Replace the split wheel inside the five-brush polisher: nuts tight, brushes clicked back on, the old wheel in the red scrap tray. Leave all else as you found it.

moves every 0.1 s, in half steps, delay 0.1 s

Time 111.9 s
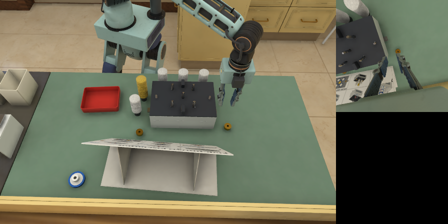C556 R552676379501600499600499497032e482586426

R424472562
R427472562
R427472562
R425472563
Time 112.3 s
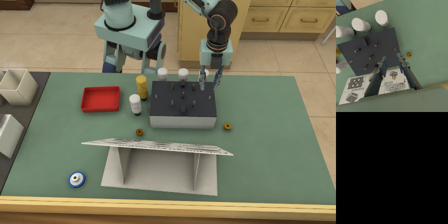C556 R535669393501600499600499497032e467568435

R425474563
R427484559
R442520549
R460558534
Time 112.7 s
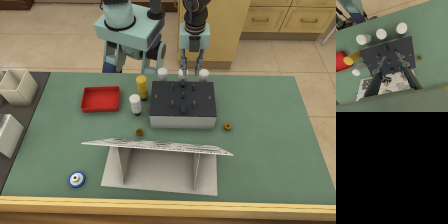C556 R519665406501600499600499496032e456555450

R479580515
R493582504e511524454
R501568502
R500548500
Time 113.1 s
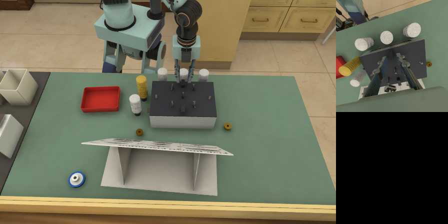C556 R515682409500600500600500496032e456557447

R500526500
R500512500
hold
hold
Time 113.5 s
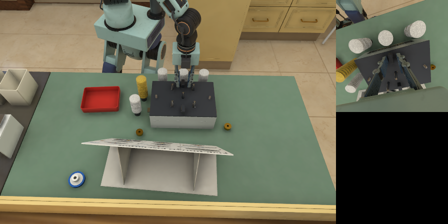C556 R515687409500600500600500496032e458560443

R500498500500500500468
hold
R502500499
hold
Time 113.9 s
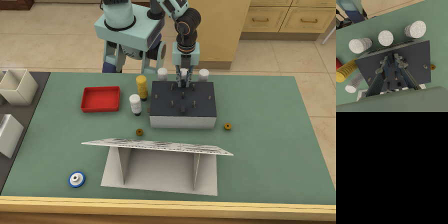C556 R515687409500600500600500496018e458559443

R502500499
hold
hold
hold
R502486499
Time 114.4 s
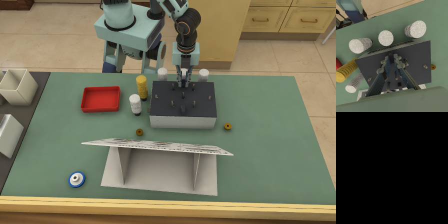C556 R515687409500600500600500496013e458560443

R502468499
R501434502
R503406500
R513394502
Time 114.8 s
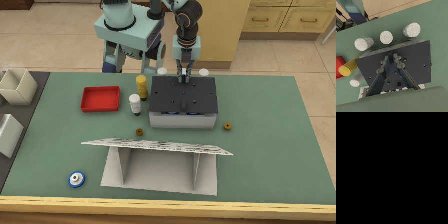C556 R515677409500600501600500496013e456557447

R527406504
R559450508
R590496510
R604524512
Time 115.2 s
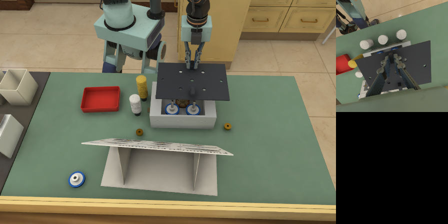C556 R525662411500600501600500496013e456554453

R604530512
R603530513
R601530511
R603530513e570552472
